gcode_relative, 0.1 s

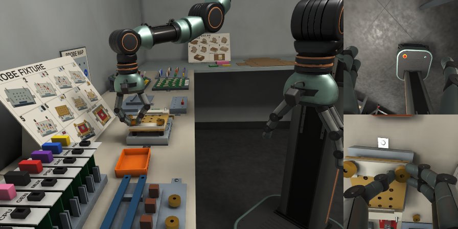R 622 -265 82, 0 0 -100, 82 -57 0, 14, tips 0 -16 144, 12 15 145, -12 15 145. L 484 183 114, 0 0 -100, 0 -100 0, 126, tips 0 75 145, 12 -74 147, -12 -74 147. Base. Camera 941 367 348, -56 -75 -35, -79 61 -5

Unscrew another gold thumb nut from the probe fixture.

T1 G91 G1 X0.4 Y-0.3 Z0.1 A0.2 B-0.2 C12.2 S0.0
